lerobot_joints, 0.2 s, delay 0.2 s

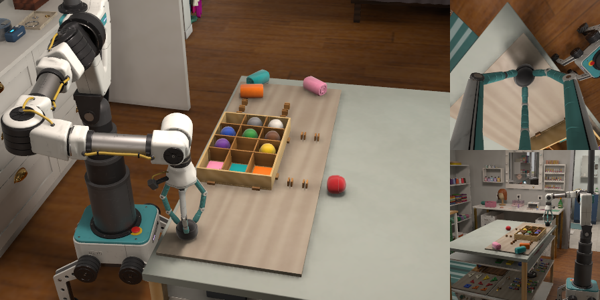R joints 119 95 -123 99 -93 84 86, 390 -526 59, 0 0 -100, -16 99 0, 39, tips 0 -26 199, 22 13 199, -23 13 199. Torso joints 325. Base. Camera 668 -1788 1158, -11 82 -56, 99 10 -4
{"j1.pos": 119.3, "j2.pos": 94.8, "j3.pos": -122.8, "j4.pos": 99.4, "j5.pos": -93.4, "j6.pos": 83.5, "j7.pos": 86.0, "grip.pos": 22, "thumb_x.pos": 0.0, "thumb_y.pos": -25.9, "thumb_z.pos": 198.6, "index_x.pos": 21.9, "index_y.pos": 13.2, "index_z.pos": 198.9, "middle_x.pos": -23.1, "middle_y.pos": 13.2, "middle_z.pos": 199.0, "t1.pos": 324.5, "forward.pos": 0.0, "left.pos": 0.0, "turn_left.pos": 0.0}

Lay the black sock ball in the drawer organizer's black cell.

{"j1.pos": 120.0, "j2.pos": 95.1, "j3.pos": -121.1, "j4.pos": 99.8, "j5.pos": -93.2, "j6.pos": 85.9, "j7.pos": 86.0, "grip.pos": 13, "thumb_x.pos": 0.0, "thumb_y.pos": -16.7, "thumb_z.pos": 196.4, "index_x.pos": 9.3, "index_y.pos": 5.7, "index_z.pos": 194.9, "middle_x.pos": -10.8, "middle_y.pos": 6.1, "middle_z.pos": 195.6, "t1.pos": 324.5, "forward.pos": -0.1, "left.pos": 0.0, "turn_left.pos": 0.0}
